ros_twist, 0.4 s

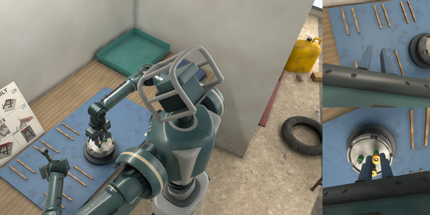R 409 27 968, 0 -1 -100, 8 100 -1, 19. L 457 263 997, 59 -30 -75, -44 -90 1, 21. Base. Camera -285 737 2233, 34 -61 -72, -82 -56 9

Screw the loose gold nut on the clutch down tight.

right_twist: {linear: {x: 0.000, y: 0.000, z: -0.003}, angular: {x: 0.00, y: -0.03, z: -1.96}}
right_gripper: {position: 0.009}
left_twist: {linear: {x: 0.000, y: 0.000, z: 0.000}, angular: {x: 0.00, y: 0.00, z: 0.00}}
left_gripper: {position: 0.021}
cmd_vel: {linear: {x: 0.000, y: 0.000}, angular: {z: 0.000}}
